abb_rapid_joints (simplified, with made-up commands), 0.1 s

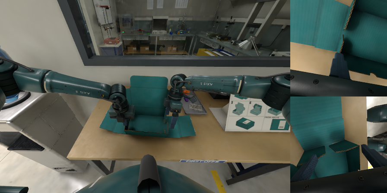R joints 93 31 -106 89 -70 81 -36, 439 -119 102, -29 10 -95, -96 -1 29, 109. L joints 102 32 -117 112 -92 67 -102, 413 116 91, 7 1 -100, -1 -100 -1, 0. Torso joints 449. Base. Head 2 40. Camera 113 2 527, 77 2 -64, 3 -100 0
T_ROB_R: MoveAbsJ [92.7,31.2,-105.7,89.0,-70.0,80.7,-35.9], v10, fine, tool0;
T_ROB_R: g_MoveTo 108.5;
T_ROB_L: MoveAbsJ [101.8,32.4,-116.6,112.0,-92.3,67.3,-102.2], v10, fine, tool0;
T_ROB_L: g_MoveTo 0.0;
Set_torso [449.2];
Set_base [0.0,0.0,0.0];
Set_head [1.6,40.0];

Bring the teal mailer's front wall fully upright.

T_ROB_R: MoveAbsJ [92.0,30.6,-106.0,87.7,-69.5,81.2,-36.6], v60, fine, tool0;
T_ROB_R: g_MoveTo 109.5;
T_ROB_L: MoveAbsJ [100.6,31.7,-116.8,109.3,-92.4,66.7,-104.0], v150, fine, tool0;
T_ROB_L: g_MoveTo 0.4;
Set_base [0.0,-0.1,0.0];
Set_head [1.6,39.9];
